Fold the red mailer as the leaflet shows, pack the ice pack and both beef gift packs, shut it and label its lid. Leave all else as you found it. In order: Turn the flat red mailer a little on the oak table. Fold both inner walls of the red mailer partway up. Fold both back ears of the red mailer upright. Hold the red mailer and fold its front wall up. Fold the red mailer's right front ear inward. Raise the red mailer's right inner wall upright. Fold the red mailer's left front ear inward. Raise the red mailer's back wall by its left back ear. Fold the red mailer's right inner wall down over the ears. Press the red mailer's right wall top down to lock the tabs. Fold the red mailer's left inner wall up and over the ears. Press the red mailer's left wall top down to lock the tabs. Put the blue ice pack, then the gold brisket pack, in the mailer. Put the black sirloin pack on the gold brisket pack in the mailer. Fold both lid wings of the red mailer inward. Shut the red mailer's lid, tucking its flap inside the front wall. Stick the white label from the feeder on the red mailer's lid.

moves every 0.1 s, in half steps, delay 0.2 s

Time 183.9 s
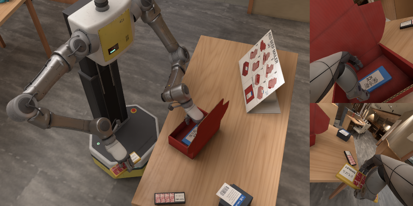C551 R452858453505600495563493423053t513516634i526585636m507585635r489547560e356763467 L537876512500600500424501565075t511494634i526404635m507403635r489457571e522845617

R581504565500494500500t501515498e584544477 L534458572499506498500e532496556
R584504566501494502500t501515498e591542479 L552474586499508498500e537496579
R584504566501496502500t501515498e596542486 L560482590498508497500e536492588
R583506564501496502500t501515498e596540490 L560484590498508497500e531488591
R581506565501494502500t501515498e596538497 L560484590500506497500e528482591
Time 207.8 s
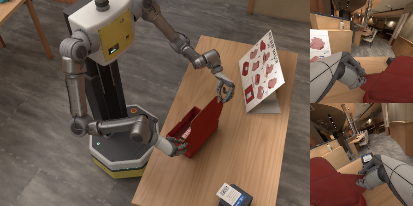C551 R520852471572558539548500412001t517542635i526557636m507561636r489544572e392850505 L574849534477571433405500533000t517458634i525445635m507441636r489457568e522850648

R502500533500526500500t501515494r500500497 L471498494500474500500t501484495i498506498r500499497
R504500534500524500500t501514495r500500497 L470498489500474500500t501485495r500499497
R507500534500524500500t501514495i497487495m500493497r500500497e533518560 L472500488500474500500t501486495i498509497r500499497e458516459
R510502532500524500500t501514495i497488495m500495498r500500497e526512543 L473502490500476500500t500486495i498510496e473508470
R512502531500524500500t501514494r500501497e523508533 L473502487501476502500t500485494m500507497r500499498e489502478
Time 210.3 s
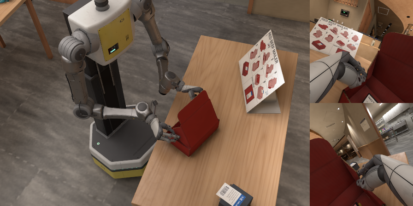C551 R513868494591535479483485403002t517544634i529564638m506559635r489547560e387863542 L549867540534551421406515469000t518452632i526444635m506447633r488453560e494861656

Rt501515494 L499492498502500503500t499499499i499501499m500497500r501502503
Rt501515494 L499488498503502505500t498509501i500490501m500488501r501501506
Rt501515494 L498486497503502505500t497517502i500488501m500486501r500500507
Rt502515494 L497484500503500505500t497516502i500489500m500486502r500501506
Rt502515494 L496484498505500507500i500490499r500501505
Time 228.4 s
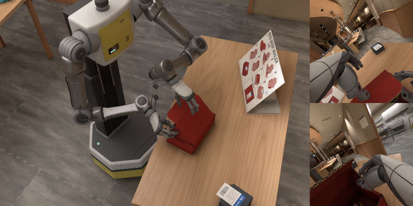C551 R512864498588543480482490402000t518546633i526563634m506559633r489547560e387861532 L526834512517598487427521564075t511495634i525403635m507403635r489457571e544820606

R500492503500498500500t495522490
Rt495522490
Rt495522490
Rt495522490
Rt495522490
Rt495522490 L499498506
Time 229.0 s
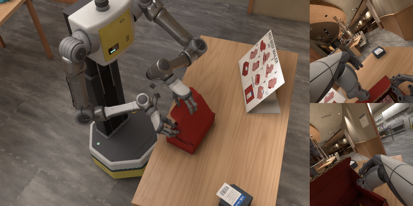C551 R513861497587546480483491402000t518546633i526563634m506559633r489547560e389861531 L524830510521597485428526564075t511495634i525403635m507403635r489457571e543818602

Rt495522490
Rt495522490m500491496
Rt495522490
Rt495522490
R498498501t496518492i499494498m499492497 L498498501
R497498502t498507498i499498500m500497499 L495502493500498500500
R494498502t500499500i500501500m500501500 L491506487500496500500
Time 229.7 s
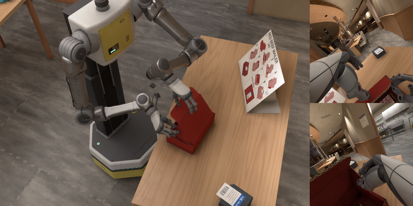C551 R513861497587546480483491402000t518546633i526563634m507559633r489547560e389861531 L524830510521597485428526564075t511495634i525403635m507403635r489457571e543818602

R494498502 L488508484500494500500
R494500502m500501500 L490508483502494499500
R492500503t500500499i500501500m500501500 L492504489
R488502504t500498500i500503500m500503500
R473508510t499492500i500507501m500507501r500499503
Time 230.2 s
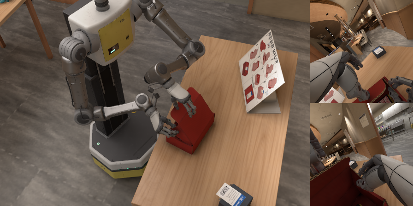C551 R512861497587545481483491402003t517543634i526564635m507560633r489547560e388861531 L522832506522597486425525562075t511495634i525403635m507403635r489457571e540819598

R456514514t498485500i500510500m500511501r500497506e457498506
R449512507500496500500t497481499i500512500m500513501r500497508e445492492
R449508494501490502500t498485500i500512500m500513501r500498507e439484480
R458502479505482504500t498490501i500512501m500512501r500499505e439474455
R470496468508474504500t499492501i500511501m500512501r500500503e443462430
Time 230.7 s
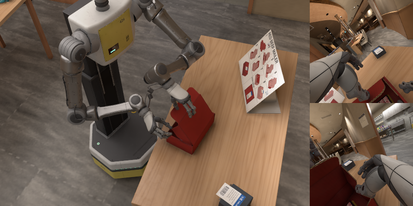C551 R502864499587546483485491402035t514525633i526577635m507574635r489544567e379860532 L522832506522597486425526562075t511494634i525403635m507403635r489457571e539819597

R488496467508470504500t499491500i500511500m500511500e458458417
R505498469506470505500t498490500i500511500m500511500e478456415
R517500476506470505500t498489500i500511500m500511500e492456417
R520500480506470505500t498489500i499511500m500511500
R522502482506470505500t498489500i499510500m500511500
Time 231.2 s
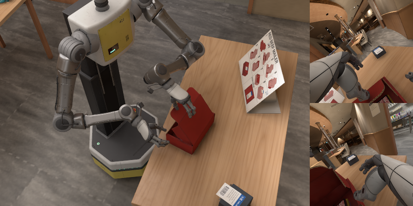C551 R498865492586550508510497401069t512510634i526596636m507593636r489543571e366851514 L522832505522597486425525562075t511494634i525403635m507403635r489457571e539819597

R523502481509470506500t498490500i500509500m500510500
R523502481507470507500t498490499m500510500
R525502480506470505500t499493499i500503499
R525502480506468505500
R523502481506468505500
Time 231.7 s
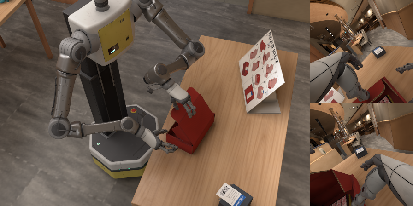C551 R505866487578552535538505408101t509492634i526610636m507610636r489543571e368838494 L522832505522597486425526562075t511494634i525403635m507403635r489457571e539819597

R523502481507470507500
R526502481507470507500
R526502481506470505500
R524504483506470505500
R526504484507470507500
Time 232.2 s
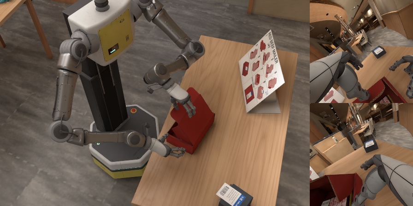C551 R511867482562552559562514423104t509490633i525609636m507612636r489543571e377819475 L522832505522597486425526562075t511494634i525403635m507403635r489457571e539819597

R527504486505470507500
R524506493503478505500
R521510502502488503500
R519512513500494503500
R520512520
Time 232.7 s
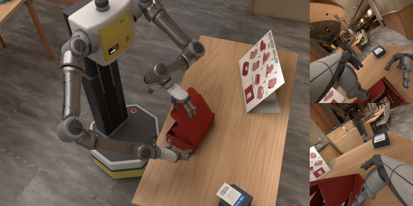C551 R517869479544549575578521441104t509490633i525609636m507612636r489543571e396800464 L522832505522597486425525562075t511494634i525403635m507403635r489457571e539819597

R513508518
hold
R500500503
hold
R501498504
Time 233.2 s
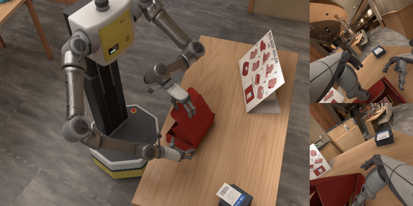C551 R520872482542550576579521442104t509490633i525609636m507612636r489543571e402800464 L522832506522597486425525562075t511494634i525403635m507403635r489457571e539819597

R506504515
R513514528500502500500
R516518533
R514514530
R509512523
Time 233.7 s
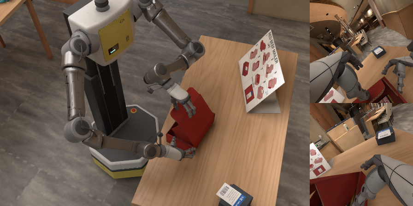C551 R522874485542550576578521442104t509490633i525609636m507612636r489544571e403803465 L522832506522597486425525562075t511494634i525403635m507403635r489457571e539819597

R506512518
R503512515
R501514512
R499510506i500504499
Ri500504499
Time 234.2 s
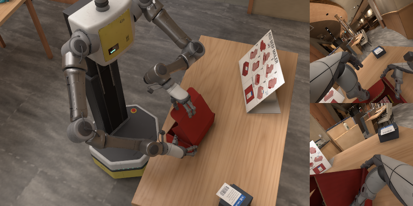C551 R525878490542550575578521442104t509490633i525609636m507612636r489543571e404808468 L522832506522597486425525562075t511494634i525403635m507403635r489457571e539819597

hold
hold
R497508500i500501500 L493508507498498501500e500502503
R496510501i500501500 L485518513498496501500
R496514501i500499500 L483522517497496500500
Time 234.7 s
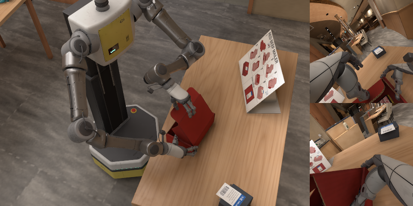C551 R525879490542550576578522442104t509489633i526612635m507612636r489544571e405809468 L522832506522597486425526561075t511494634i525403635m507403635r489457571e539819597

R496516501i500499500 L482524516
L480528514500498500500
Rt500503501 L482530513t499503500
Rt501504501i500502499 L485534510t499504499
Rt501505502i499503499 L490536507
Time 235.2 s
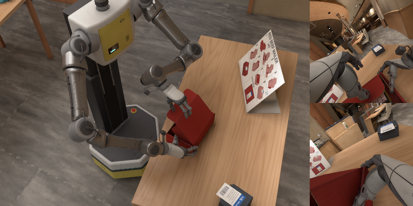C551 R525879490542550576578523441104t508487632i526611635m507612636r489543571e406809468 L517839509522597486423526559073t512492634i525403635m507403635r489457571e537823599

L496540505e499510513
Rt501505502i499503499 L503540500t500501500
L513536493
L519532489t500499501
Rt501505502 L522528487
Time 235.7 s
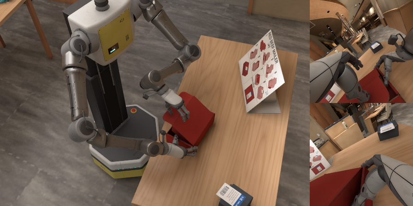C551 R525879490542550576578524441104t509488633i525613635m507612636r489544571e406808468 L516849510522597486423526559077t511497633i525403635m507403635r489457571e535827602

L524524485t500497501
Rt501506502 L526518484
L524514485t501496500
Ri501500500 L516508491
Lt501491500
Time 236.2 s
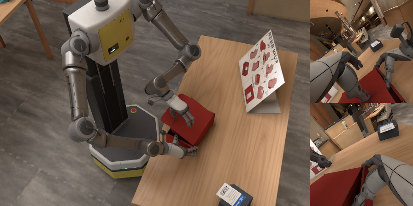C551 R525879490542550576577524442104t509489633i525614634m507612636r489544571e406808468 L521855506521597486423525559080t510499634i525403635m507403635r489457571e536827603

Ri500499500 Lt502489501
Lt502488501
Lt502487500
L504500502t502490501i500496500m500496500
L496484505500502500500t501493501i500493500m500492500e508490497
L489464508502500503500t500498502i500490500m500490500e509486491
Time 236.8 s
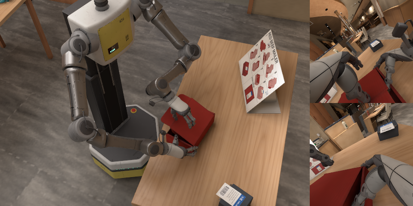C551 R525879490542550576577524441104t509489633i526612635m507612636r489544571e406808468 L522855506521597487423524559082t510501633i525403635m507403635r489457571e536827603

L476452515503498508500t499505502m500489500
L462450520505496511500t498512499i500493500m500492500
Rt501508503 L454462525508494511500t498511498i500495500
L451478528508494511500t499508498
Rt501508503i500502499 L448498530508494511500i500499500e475516489
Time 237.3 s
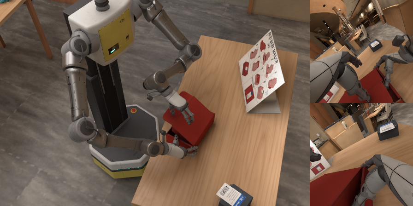C551 R525879490542550576577524441104t508488632i526611635m507612636r489543571e406808468 L517847509515598489421518558096t510502635i525391635m507389636r489457571e535826601

L452514529507494510500e479516495
Rt501509503i500503499 L471512521505496507500e489510498
Ri500503498 L490504510
Rt501510503 Lm499502500
Li500502501
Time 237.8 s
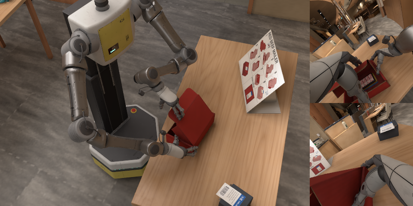C551 R525879490542550576577524441104t509488632i526612635m507612636r489543571e406808468 L505846516506600495417508555104t509510633i526386634m507386635r489457571e530830598

Ri500502498 L502502499501500502500m499503501
Ri500503498 L509514496505500507500i500503501e514490502
L514528492509500513500m500503501e525480504
Ri500503498 L515538494510500517500m500502500e516490508
Ri500503498 L511540495512500521500
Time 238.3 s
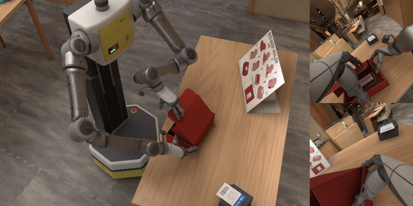C551 R525879491542550576577524441104t509490633i526613634m507612636r489544571e406809468 L506847515505600497417505555104t509510633i526388635m506387635r489457571e531829598

L506540498513500522500
L503538500515500524500i500499500
Ri500504498 L501524502509500516500
Ri500504498 L500508500
Ri500504498 L500502500501500502500i500499500m500499501
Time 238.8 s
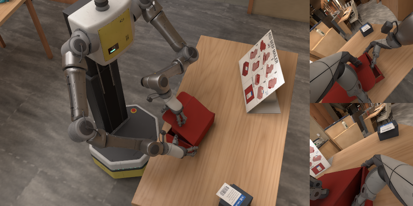C551 R525879491542550576577524441104t509490633i526614634m507612636r489544571e406808468 L507858514486599509418483555104t509510633i526389635m507389635r489457571e532829600

Ri500504498
Rt501507502i500504498
L500502500500500500500m501499500
L504504499497500495500
L511504495493500490500
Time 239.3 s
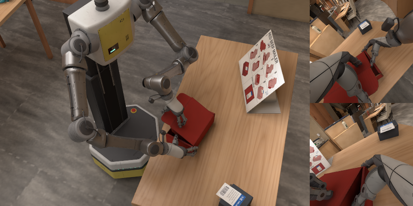C551 R525879491542550576577524441104t509490633i526614634m507612636r489544571e406808468 L508858514484598511418481554104t509510633i526389635m506388636r489457571e531829600

L514500492492500489500
L516498491490500485500
L516500491486500480500t501494502
Rt501506502 L516502491483500476500t501491503e512494506
L519508492482500471500t502488504m499500500
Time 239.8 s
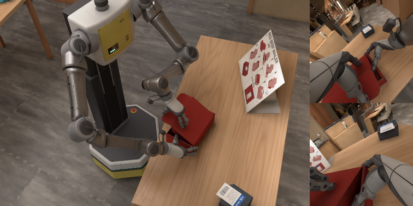C551 R525879491542550576578524442104t509491633i526615634m507612636r489544571e406808468 L510859512494600504417493555104t508518630i526389635m507387636r489457571e532829601

L522514489482500471500t502486505
Ri501503498 L525518487483500476500t502483506
L527520486485500479500t502484505
L528518485487500482500t502486504
L529520482490500485500t502485504
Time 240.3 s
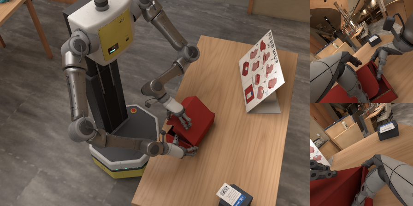C551 R525879491542550576577524441104t509490633i526615634m507612636r489544571e406808468 L516862509517598488418521554104t508514632i525389635m506387636r489457570e534829602

Ri500499500 L533520481490500485500
Rt501505501i500499500 L530516483491502487500t502487504r500500504e508494501
L517506490491502491500r500500503e508492501
Ri500500499 L509502499495500496500t502488503r500500501
R496512501t501505502
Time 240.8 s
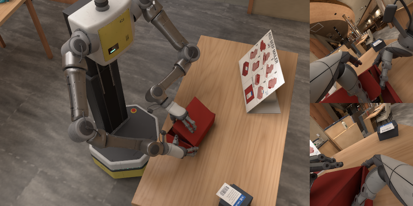C551 R525879490542550576577524441104t509491633i526616633m507613636r489544571e406809468 L522865504530593481422536552104t509512632i525389635m506387636r489457571e534828602

Rt501504501i500499500 Lt502486504r500500499
L504502499500500500500t501492503i500499500m500502500
Ri500499500 L493498510505500507500t500497502i500503500m500505500
L480492520509500513500t500498501i500507500m500509500
L471488525512502516500t500501500i500509500m500510500
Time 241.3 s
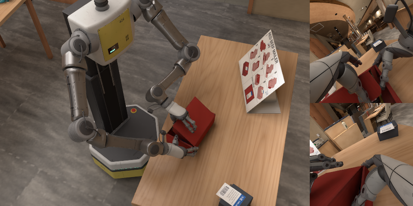C551 R525879490543550575577524441104t509490633i526615634m507613636r489544571e406809468 L522865505529594481422535552104t509511633i526389635m506388636r489457572e535828603

Rt501506501 L465484527510502515500i500510500m500511500
L467482526509500513500t500491502i500499500m500499500r500500499e497502500
Rt501505501 L469482522509500513500t500488503i500497501m500497500r500500498e498500497
Rt500503501 L484482512513500518500t501488502i500501500m501500500r500499497e500496493
Ri501503499 L500484503516500526500t500492501i500504500m500503500e503492490
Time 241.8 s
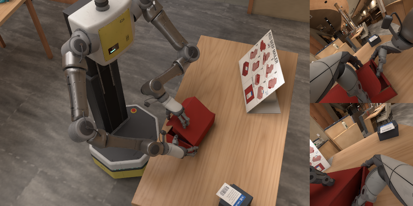C551 R525879490542550576577524441104t509491633i526613635m507613636r489544571e406809468 L514862511515598490418518555092t509507634i525398636m506398636r489457571e534830604

Ri501503498 L511490495516500526500t500495500
L516496491514500520500t499498500
L517502490505500507500t499498500m500502500
L516508491493500490500t499498500i500501500r500500499
Ri500503498 L515514494487500478500t499498500i500501500
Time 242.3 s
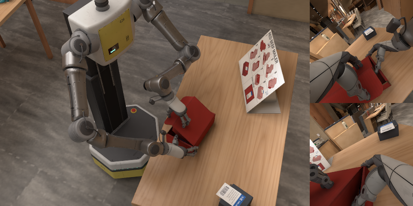C551 R525879490542550576577524441104t509491633i526614634m507613636r489544571e406809468 L514859511496600502417495556081t511497635i525400636m506400636r489456568e534828602

L513518493481500474500t499497500i500501500
L511518495486500480500t500496500i500501500m500501500
Ri499503498 L508510497493500490500t500496500
Lt500496500i500501500m500501500
Lt500495500i500502500m500501500
